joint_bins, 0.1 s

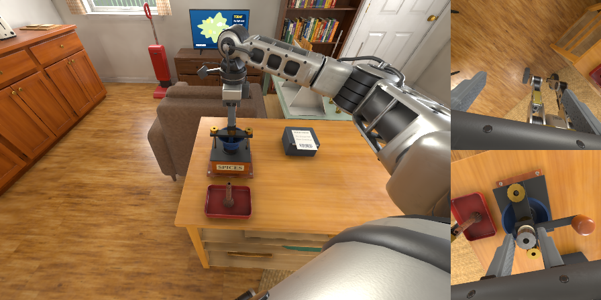R joints 79 44 -71 85 -99 100 -21, 508 -257 228, 0 0 -100, 86 -51 0, 34. L joints -25 136 38 94 131 -90 30, 417 288 426, 0 0 -100, 0 -100 0, 110. Torso joints 452. Base. Head -27 46. Camera 112 -36 547, 62 -31 -72, -45 -89 0

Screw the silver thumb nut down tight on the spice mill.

129 128 126 128 129 127 83 78 128 128 128 128 128 128 128 255 128 128 128 128 128 128
